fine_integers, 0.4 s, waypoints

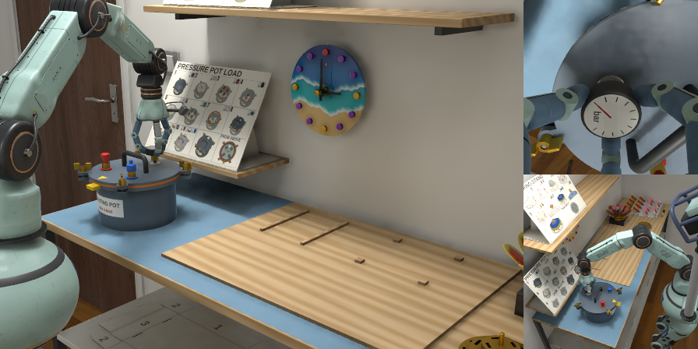R 548 241 188, 0 0 -100, -99 -10 0, 41, tips 0 -28 145, 25 15 146, -25 15 146. Base. Camera -556 -1195 658, 70 65 -29, 68 -74 0
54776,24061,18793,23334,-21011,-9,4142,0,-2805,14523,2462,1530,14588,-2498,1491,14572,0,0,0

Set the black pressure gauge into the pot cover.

54779,24043,18320,23335,-21013,-5,2646,0,841,12379,-1943,-1144,10844,1821,-1175,10970,9,5,0
